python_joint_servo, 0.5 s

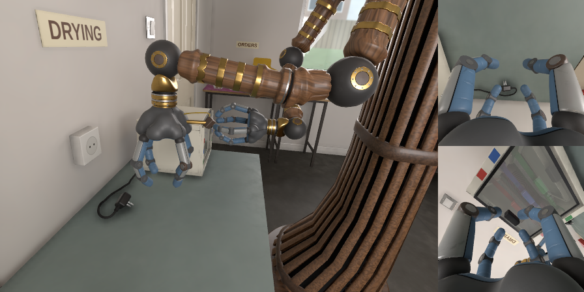R joints 12 30 -123 76 -59 -92 28, 528 135 170, 99 13 -3, -13 99 0, 63, tips 0 -41 178, 33 0 178, 0 42 178, -34 0 177. L joints 68 20 -58 88 14 -98 -38, 584 486 128, -1 6 -100, -88 47 3, 76, tips 0 48 179, 47 0 179, 0 -48 179, -48 0 179. Torso joints 625. Base. Camera 332 1003 450, 20 -90 -39, -97 -24 6
right.servo_j([0.217, 0.525, -2.146, 1.334, -1.033, -1.597, 0.493])
right.gripper.move(0.063)
right.move_thumb(0.000, -0.041, 0.178)
right.move_index(0.033, 0.000, 0.178)
right.move_middle(0.000, 0.042, 0.178)
right.move_ring(-0.034, 0.000, 0.177)
left.servo_j([1.195, 0.349, -1.015, 1.539, 0.240, -1.717, -0.667])
left.gripper.move(0.076)
left.move_thumb(0.000, 0.048, 0.179)
left.move_index(0.047, 0.000, 0.179)
left.move_middle(0.000, -0.048, 0.179)
left.move_ring(-0.048, 0.000, 0.179)
torso.move(0.625)
base.move(0.000, 0.000, 0.000)

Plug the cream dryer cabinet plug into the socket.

right.servo_j([0.509, 0.716, -2.389, 1.906, -0.762, -1.709, 0.261])
right.gripper.move(0.060)
right.move_thumb(0.000, -0.040, 0.179)
right.move_index(0.040, 0.000, 0.178)
right.move_middle(0.000, 0.040, 0.179)
right.move_ring(-0.040, 0.000, 0.178)
left.servo_j([0.990, 0.481, -0.928, 1.275, 0.348, -1.743, -0.423])
left.move_index(0.048, 0.000, 0.179)
left.move_middle(0.000, -0.048, 0.178)
left.move_ring(-0.047, 0.000, 0.179)
